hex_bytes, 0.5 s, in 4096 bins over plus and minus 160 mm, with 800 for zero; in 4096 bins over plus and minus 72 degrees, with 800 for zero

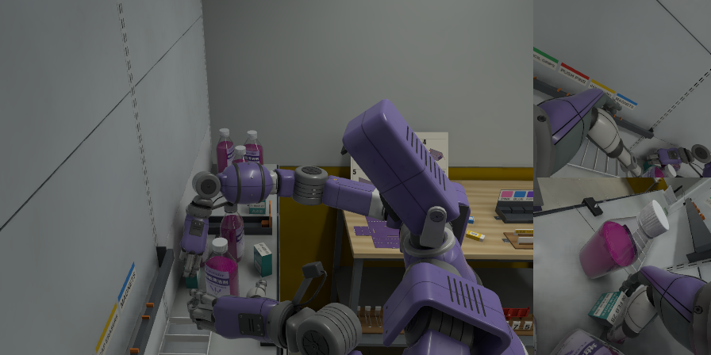R -212 793 985, -31 92 22, -1 23 -97, 70, tips 15 4 125, 24 89 125, 6 89 125, -10 40 66. L -68 535 582, -24 39 89, 97 1 26, 96, tips 15 12 123, 21 -106 124, 4 -106 125, -13 -107 122. Base. Camera 873, 0 48 88, 100 1 0

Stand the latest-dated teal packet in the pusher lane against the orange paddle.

84D83C8FD80080080043E800800800800800800800800800800800800800800800800800800000800800800800800800800800800800800800800800800
